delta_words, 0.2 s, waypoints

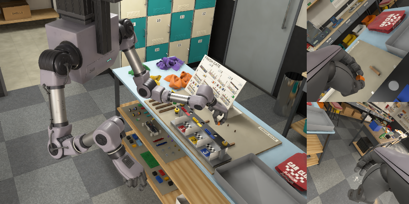R -36 879 744, 0 100 0, 86 0 -51, 43, tips 15 18 124, 23 76 125, 5 76 125, -11 40 65, -27 38 59. L 408 1019 1304, 2 100 -2, -98 2 -21, 7, tips 15 -35 124, 21 -58 125, 5 -56 125, -12 -43 56, -28 -40 51. Base. Camera 1203, 2 57 82, 100 -4 0

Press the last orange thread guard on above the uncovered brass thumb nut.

R right 0 tipaway 0 close 1t500500500i500501500m500500500r500500500l500500500 L right 4 up 8 near 55 cw 5 close 7t502481493i499511496m500510495r500500500l500501501 B500500500
